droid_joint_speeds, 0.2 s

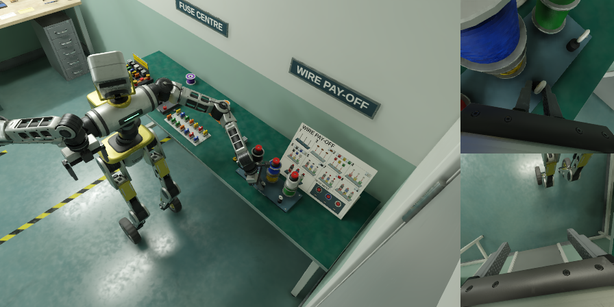R joints -4 128 40 111 -42 102 -138, 295 -275 436, 0 0 -100, 0 100 0, 110. L joints 65 40 -81 63 -131 58 63, 624 360 28, 45 24 -86, 49 -87 2, 21. Torso joints 427. Base. Camera 1084 -409 1315, -43 48 -77, 70 71 4

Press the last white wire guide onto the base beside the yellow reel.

[0.00, 0.00, 0.00, 0.00, 0.00, 0.00, 0.00, 0.00, 0.03, -0.01, 0.01, -0.02, 0.02, 0.03, -0.03, 1.00, -0.001, 0.000, 0.000, 0.00]
